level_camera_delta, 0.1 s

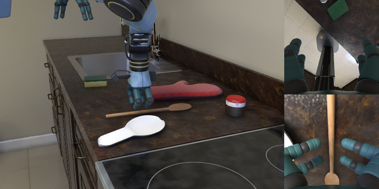R -10 384 933, 0 100 0, -27 0 96, 31, tips 19 -24 109, 19 23 109, -19 23 109, -19 -23 109. L -262 110 1191, 0 100 0, 91 0 -41, 112, tips 19 66 131, 19 -66 131, -19 -66 131, -19 66 131. Camera 406, 0 34 94, 100 0 0

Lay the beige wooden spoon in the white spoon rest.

R502507500500500500500t500500499i500501500m500501500r500499500 L500500500500500500500
